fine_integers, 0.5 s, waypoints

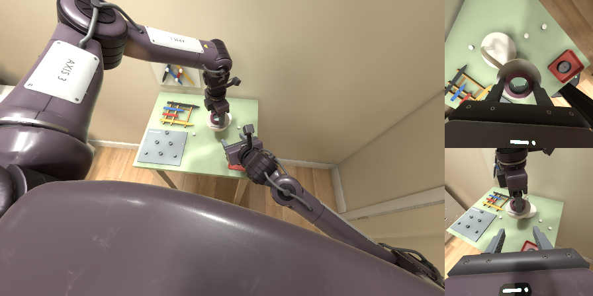R 444 89 197, 63 52 -58, 64 -77 0, 60. L 561 188 142, 0 0 -100, -68 -73 0, 59. Camera 118 21 756, 45 15 -88, 31 -95 0
44444,8888,19651,-23887,-8661,-12366,5958,56116,18767,14203,29212,-11463,-17,5898

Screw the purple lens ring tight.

44428,8904,19652,-23880,-8666,-12364,5958,56153,18773,14202,19764,-24468,33,4944
